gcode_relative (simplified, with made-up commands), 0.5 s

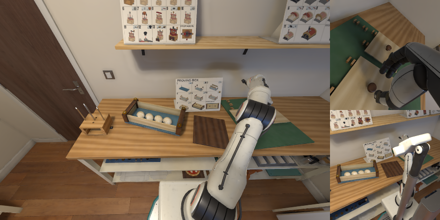R 677 -551 1002, 0 0 -100, 11 -99 0, 47, tips 21 33 176, 34 101 178, 9 100 178, -14 57 93, -30 55 84. Base. Head 0 44. Camera 25 154 1615, 72 0 -70, 0 -100 0

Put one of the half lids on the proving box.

G91 G1 X0.3 Y-1.3 Z-14.8 A0.0 B0.0 C0.0 S46.5
